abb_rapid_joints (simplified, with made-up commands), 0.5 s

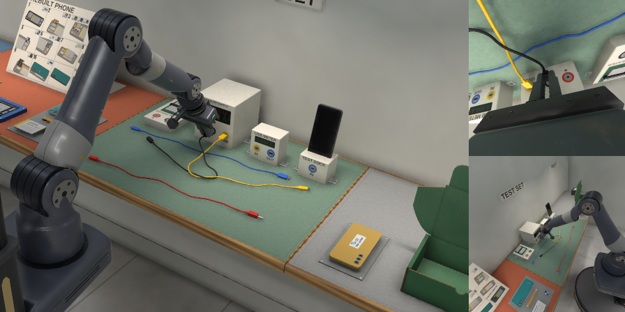R joints 10 44 80 2 25 -3, 660 -106 55, 51 -8 -86, 15 99 0, 11. Torso joints 421. Base. Camera -783 -755 910, 80 31 -51, 39 -92 7
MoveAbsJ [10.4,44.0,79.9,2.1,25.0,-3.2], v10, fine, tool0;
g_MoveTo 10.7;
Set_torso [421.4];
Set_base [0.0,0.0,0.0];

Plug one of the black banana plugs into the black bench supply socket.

MoveAbsJ [10.1,46.4,75.5,0.9,26.8,-1.6], v40, fine, tool0;
g_MoveTo 0.0;
Set_base [-0.2,0.0,0.0];
